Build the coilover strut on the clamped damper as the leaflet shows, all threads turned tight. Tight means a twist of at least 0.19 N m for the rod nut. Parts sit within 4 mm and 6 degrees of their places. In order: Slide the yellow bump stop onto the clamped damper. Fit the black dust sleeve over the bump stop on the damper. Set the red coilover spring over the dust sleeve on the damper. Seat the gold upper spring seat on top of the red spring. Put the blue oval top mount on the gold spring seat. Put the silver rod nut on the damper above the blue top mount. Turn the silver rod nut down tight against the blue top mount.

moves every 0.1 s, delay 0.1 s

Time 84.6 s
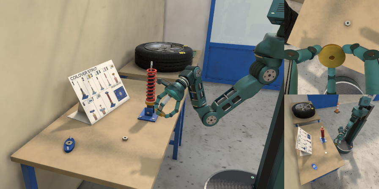C524 R528632508447583486535537586052t500467652i530517652m469518652e594650533

R501499499i486494496 B500500538
Ri486494496 B500500548
Ri486494496 B500500555
R500500499i486494496 B500500563
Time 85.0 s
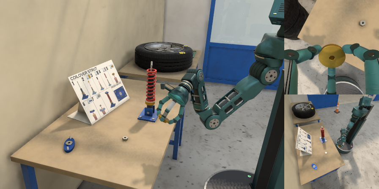C524 R533632489449583479524537590052t500467652i530517652m469518652e595650523

Ri486494495 B500500570
Ri486494495 B500500575
Ri486494495 B500500580
R501500500i486494496 B500500583
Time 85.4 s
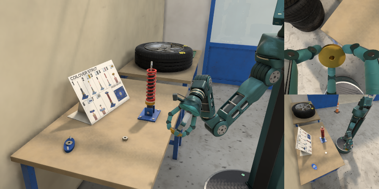C524 R546632461454583469504537593052t500467652i530517652m469518652e599650507

Ri486494496 B500500585
Ri486494496 B500500585
Ri486494495 B500500584
R500499500i486494495 B501500581
